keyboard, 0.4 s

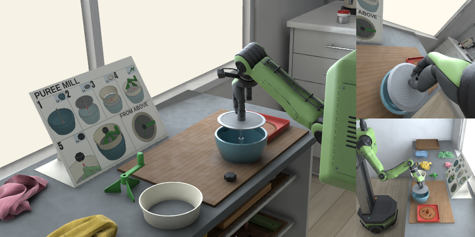R 159 606 1439, 2 100 0, -3 0 100, 13, tips 15 32 124, 24 58 125, 5 62 125, -10 43 56. Base. Camera 764, -2 40 92, 100 5 0

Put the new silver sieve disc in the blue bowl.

> a1 f44 q2 x13
